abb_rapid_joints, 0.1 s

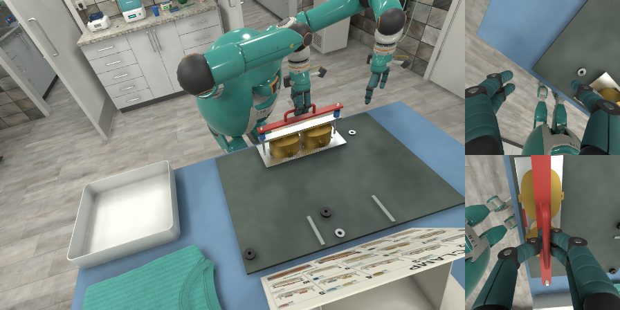R joints 143 66 -89 120 119 -85 111, 388 -106 171, 3 -2 -100, 87 -49 4, 0, tips 0 1 142, 12 1 144, -12 1 144. L joints 128 69 -87 101 -70 88 -23, 501 174 126, 0 -1 -100, 13 -99 1, 92, tips 0 55 145, 12 -54 146, -12 -53 147. Torso joints 400. Base. Camera 801 -671 686, -60 39 -70, 67 72 -18
T_ROB_R: MoveAbsJ [143.4,66.3,-89.4,120.2,119.3,-85.2,110.5], vmax, fine, tool0;
T_ROB_R: g_MoveTo 0.0;
T_ROB_R: Set_thumb [0.0,1.0,141.9];
T_ROB_R: Set_index [11.5,1.2,144.2];
T_ROB_R: Set_middle [-11.5,1.2,144.1];
T_ROB_L: MoveAbsJ [127.6,68.9,-86.9,101.4,-69.9,88.2,-23.4], vmax, fine, tool0;
T_ROB_L: g_MoveTo 92.0;
T_ROB_L: Set_thumb [0.0,55.3,145.4];
T_ROB_L: Set_index [11.5,-54.3,146.4];
T_ROB_L: Set_middle [-11.5,-53.4,146.9];
Set_torso [399.7];
Set_base [0.0,0.0,0.0];

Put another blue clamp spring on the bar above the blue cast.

T_ROB_R: MoveAbsJ [143.6,66.3,-89.3,120.1,119.4,-85.3,110.5], vmax, fine, tool0;
T_ROB_R: Set_thumb [0.0,23.5,125.7];
T_ROB_R: Set_index [11.5,-17.2,133.1];
T_ROB_R: Set_middle [-11.5,-17.2,133.1];
T_ROB_L: MoveAbsJ [127.5,68.9,-86.9,101.5,-69.9,88.1,-23.4], vmax, fine, tool0;
T_ROB_L: g_MoveTo 92.4;
T_ROB_L: Set_thumb [0.0,55.4,145.4];
T_ROB_L: Set_index [11.5,-54.1,147.1];
T_ROB_L: Set_middle [-11.5,-53.6,146.9];
